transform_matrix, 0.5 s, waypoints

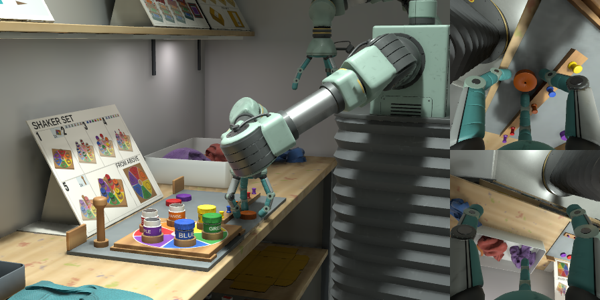R 408 -325 306, 0 0 -100, 0 100 0, 142, tips 0 -82 147, 71 41 147, -71 41 147. L 379 219 27, 0 0 -100, 34 94 0, 53, tips 0 35 146, 30 -17 146, -30 -17 146. Base. Camera -368 1642 447, 49 -86 -16, -87 -50 0
right matrix: -1.000 0.002 -0.001 0.408 0.002 1.000 0.001 -0.325 0.001 0.001 -1.000 0.306; gripper: 0.142; thumb: 0.000 -0.082 0.147; index: 0.071 0.041 0.147; middle: -0.071 0.041 0.147
left matrix: -0.939 0.343 -0.001 0.379 0.343 0.939 0.001 0.219 0.001 0.000 -1.000 0.027; gripper: 0.053; thumb: 0.000 0.035 0.146; index: 0.030 -0.017 0.146; middle: -0.030 -0.017 0.146
base: 0.000 0.000 0.000

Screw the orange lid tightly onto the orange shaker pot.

right matrix: -1.000 0.002 0.001 0.408 0.002 1.000 0.001 -0.325 -0.001 0.001 -1.000 0.306
left matrix: -0.939 0.343 0.001 0.380 0.343 0.939 -0.001 0.219 -0.001 0.000 -1.000 0.025; gripper: 0.044; thumb: 0.000 0.028 0.146; index: 0.024 -0.014 0.146; middle: -0.024 -0.013 0.146
